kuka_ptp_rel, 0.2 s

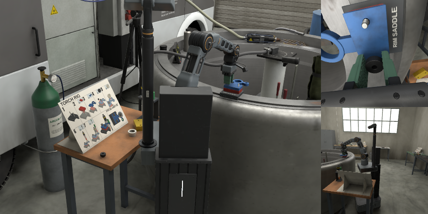R joints 39 19 96 0 65 81, 415 -285 1121, -1 0 -100, -87 50 1, 28. Torso joints 574. Base. Camera -1694 105 1949, 90 0 -43, 1 -100 1

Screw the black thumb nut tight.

PTP_REL {A1 -0.15, A2 -0.12, A3 0.21, A4 -0.20, A5 -0.45, A6 23.63}
GRIP(0.0)
